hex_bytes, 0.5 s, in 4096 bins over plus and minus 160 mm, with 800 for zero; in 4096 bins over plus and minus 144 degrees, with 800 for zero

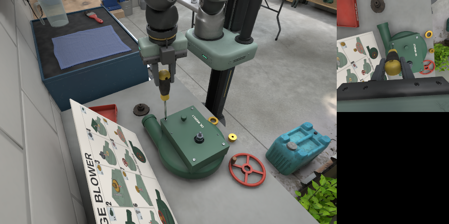R -18 338 430, 0 100 0, 95 0 32, 32. Camera 629, -1 74 67, 100 2 0

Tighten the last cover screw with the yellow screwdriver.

80280179D80280374FFFB
